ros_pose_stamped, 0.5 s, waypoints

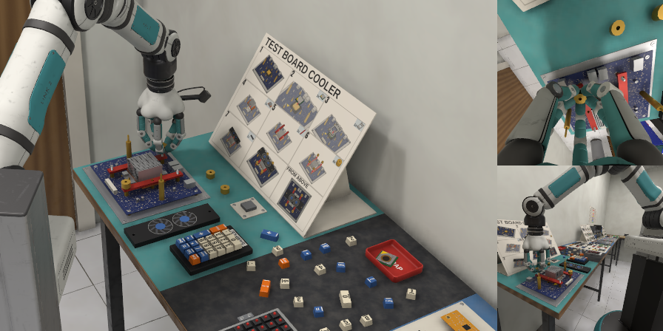R 642 -199 64, 0 0 -100, -77 64 0, 15, tips 0 -16 147, 15 -5 146, 9 12 147, -8 13 147, -14 -5 146. Base. Camera -953 -409 1085, 83 1 -56, 3 -100 4
pose: {position: {x: 0.6421, y: -0.1990, z: 0.0641}, orientation: {x: 0.427, y: -0.904, z: 0.001, w: 0.000}}
gripper: {position: 0.0149}
thumb: {thumb_x: 0.0000, thumb_y: -0.0159, thumb_z: 0.1468}
index: {index_x: 0.0153, index_y: -0.0046, index_z: 0.1462}
middle: {middle_x: 0.0092, middle_y: 0.0123, middle_z: 0.1465}
ring: {ring_x: -0.0084, ring_y: 0.0126, ring_z: 0.1472}
little: {little_x: -0.0145, little_y: -0.0047, little_z: 0.1461}
base: {forward: 0.0000, left: 0.0000, turn_left: 0.000}

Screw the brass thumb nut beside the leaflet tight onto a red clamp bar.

pose: {position: {x: 0.6429, y: -0.1988, z: 0.0600}, orientation: {x: 0.430, y: -0.903, z: 0.001, w: 0.001}}
gripper: {position: 0.0000}
thumb: {thumb_x: 0.0000, thumb_y: -0.0058, thumb_z: 0.1417}
index: {index_x: 0.0023, index_y: -0.0026, index_z: 0.1392}
middle: {middle_x: 0.0002, middle_y: 0.0013, middle_z: 0.1385}
ring: {ring_x: 0.0000, ring_y: 0.0012, ring_z: 0.1402}
little: {little_x: -0.0033, little_y: 0.0003, little_z: 0.1391}
base: {forward: 0.0001, left: 0.0000, turn_left: 0.000}
